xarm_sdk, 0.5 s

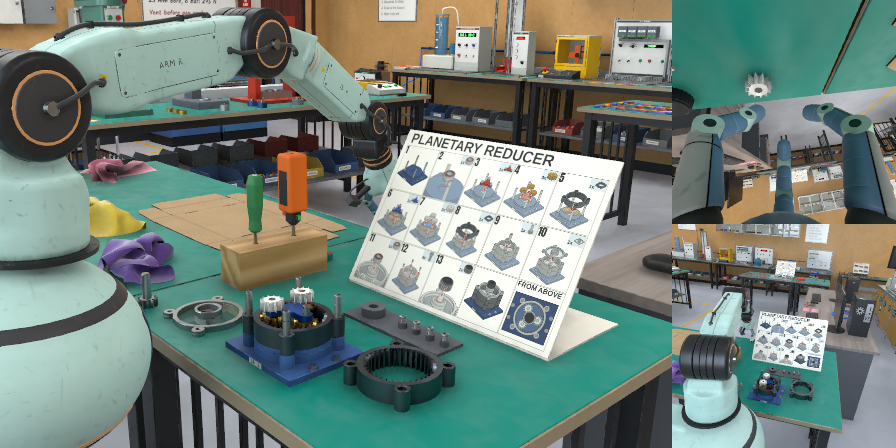R 793 178 65, 52 10 -85, 45 81 37, 49, tips 0 -33 146, 28 16 146, -28 16 146. Base. Camera -257 -825 452, 63 73 -27, 75 -66 0
arm.set_servo_cartesian([793.1, 177.6, 65.3, 156.3, 22.3, 141.9])
arm.set_gripper_position(296)
arm.move_thumb(0.0, -32.7, 146.4)
arm.move_index(28.4, 16.3, 146.1)
arm.move_middle(-28.4, 16.4, 146.2)
base.move(0.0, 0.0, 0.0)

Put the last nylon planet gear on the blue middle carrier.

arm.set_servo_cartesian([794.7, 178.3, 47.5, 156.3, 22.3, 141.9])
arm.move_thumb(0.0, -32.7, 146.3)
arm.move_middle(-29.0, 16.2, 145.8)
